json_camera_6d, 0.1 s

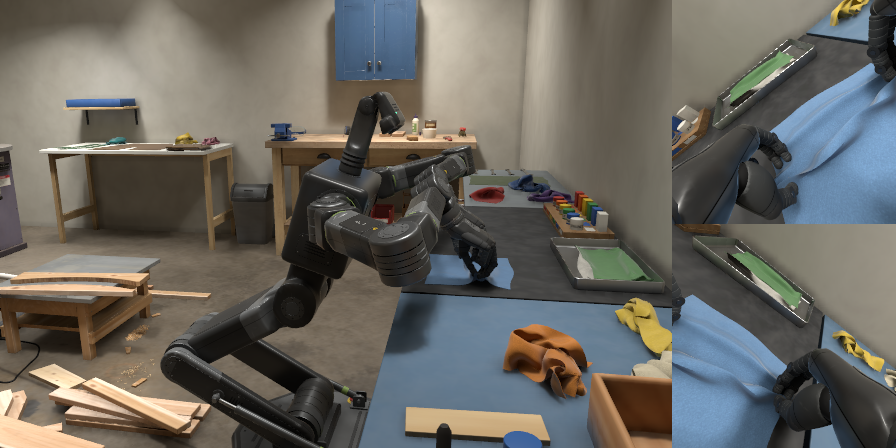R 328 114 1325, 5 95 30, 98 1 -19, 0, tips 17 44 122, 24 57 124, 6 55 124, -10 43 56, -22 42 51. L 356 82 1523, 1 99 17, -97 -3 25, 27, tips 16 -29 123, 24 -72 125, 6 -70 124, -10 -40 63, -21 -39 57. Base. Camera 459, -2 -97 -24
{"right": {"position": [0.328, 0.114, 1.325], "rotation": [0.181, -0.301, 0.936, 0.982, 0.008, -0.187], "gripper": 0.000, "thumb": [0.017, 0.044, 0.122], "index": [0.024, 0.057, 0.124], "middle": [0.006, 0.055, 0.124], "ring": [-0.010, 0.043, 0.056], "little": [-0.022, 0.042, 0.051]}, "left": {"position": [0.356, 0.082, 1.523], "rotation": [-0.255, 0.168, -0.952, -0.967, -0.030, 0.253], "gripper": 0.027, "thumb": [0.016, -0.029, 0.123], "index": [0.024, -0.072, 0.125], "middle": [0.006, -0.070, 0.124], "ring": [-0.010, -0.040, 0.063], "little": [-0.021, -0.039, 0.057]}, "base": [0.000, 0.000, 0.000]}

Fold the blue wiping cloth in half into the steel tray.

{"right": {"position": [0.328, 0.114, 1.325], "rotation": [0.181, -0.301, 0.936, 0.982, 0.009, -0.187], "gripper": 0.000, "thumb": [0.017, 0.058, 0.116], "index": [0.022, 0.048, 0.121], "middle": [0.006, 0.048, 0.120], "ring": [-0.010, 0.043, 0.056], "little": [-0.021, 0.041, 0.051]}, "left": {"position": [0.356, 0.085, 1.524], "rotation": [-0.255, 0.169, -0.952, -0.967, -0.035, 0.253], "gripper": 0.046, "thumb": [0.015, -0.014, 0.125], "index": [0.024, -0.076, 0.126], "middle": [0.006, -0.077, 0.126], "ring": [-0.010, -0.040, 0.065], "little": [-0.021, -0.039, 0.059]}, "base": [0.000, 0.000, 0.000]}
